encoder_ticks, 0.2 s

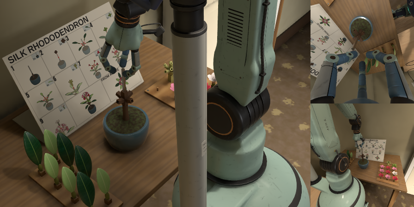R joints 1 -9 134 6 42 -124, 326 8 292, 15 6 -99, -47 88 -2, 24, tips 0 -22 145, 17 9 145, -16 9 145. Torso joints 309. Base. Camera -371 667 1016, 49 -56 -66, -75 -66 0
2064,1946,3572,2113,2521,641,24,0,-22,145,17,9,145,-16,9,145,309,0,0,2048

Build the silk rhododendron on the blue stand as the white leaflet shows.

2050,2009,3541,2197,2549,607,13,0,-16,143,9,5,142,-8,4,142,309,0,0,2048
